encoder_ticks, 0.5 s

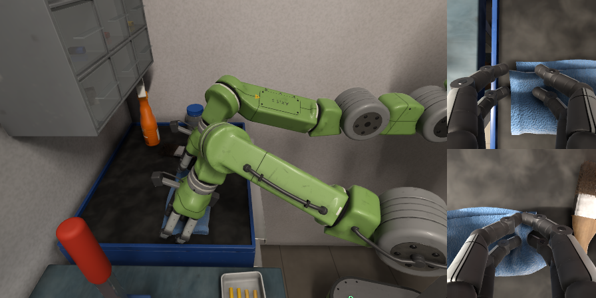R joints -12 46 32 27 151 93 -117, 780 -56 38, 45 7 -89, 18 -98 1, 0, tips 18 -4 147, 18 6 148, -18 13 148, -18 -7 146. L joints -11 33 42 34 139 100 -100, 752 110 28, 46 9 -88, 19 -98 0, 34, tips 18 25 146, 18 -25 146, -18 -25 146, -18 25 147. Torso joints 639. Camera 561 414 502, 18 -77 -61, -98 -22 -1
1912,2574,2414,2351,3762,3109,722,0,18,-4,147,18,6,148,-18,13,148,-18,-7,146,1921,2421,2531,2434,3633,3180,913,34,18,25,146,18,-25,146,-18,-25,146,-18,25,147,639

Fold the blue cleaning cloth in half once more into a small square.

1912,2575,2413,2350,3762,3109,722,0,18,14,137,18,-22,131,-18,-18,132,-18,16,133,1914,2432,2521,2428,3632,3176,922,21,18,18,146,18,-20,146,-18,-20,146,-18,20,146,639
